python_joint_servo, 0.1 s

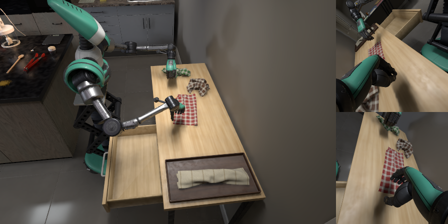R joints 35 47 -24 92 -102 77 139, 508 -251 943, -1 -1 -100, 50 87 -1, 55, tips 15 12 124, 21 82 125, 4 82 125, -13 82 122, -27 84 110. L joints 57 34 -45 71 91 -91 -74, 521 161 950, 0 0 -100, 18 98 0, 0, tips 14 -42 123, 22 -51 126, 4 -50 125, -12 -51 122, -28 -53 109. Torso joints 315. Base. Camera 354 -1139 1863, 9 71 -70, 99 -12 0
right.servo_j([0.610, 0.822, -0.420, 1.613, -1.781, 1.344, 2.424])
right.gripper.move(0.055)
right.move_thumb(0.015, 0.012, 0.124)
right.move_index(0.021, 0.082, 0.125)
right.move_middle(0.004, 0.082, 0.125)
right.move_ring(-0.013, 0.082, 0.122)
right.move_little(-0.027, 0.084, 0.110)
left.servo_j([1.002, 0.587, -0.784, 1.248, 1.581, -1.583, -1.293])
left.gripper.move(0.000)
left.move_thumb(0.014, -0.042, 0.123)
left.move_index(0.022, -0.051, 0.126)
left.move_middle(0.004, -0.050, 0.125)
left.move_ring(-0.012, -0.051, 0.122)
left.move_little(-0.028, -0.053, 0.109)
torso.move(0.315)
base.move(0.000, 0.000, 0.000)

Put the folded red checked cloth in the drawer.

right.servo_j([0.739, 0.690, -0.510, 1.463, -1.817, 1.364, 2.336])
right.move_middle(0.004, 0.081, 0.125)
left.servo_j([1.002, 0.587, -0.783, 1.247, 1.582, -1.583, -1.294])
left.move_thumb(0.015, -0.045, 0.123)
left.move_index(0.022, -0.049, 0.125)
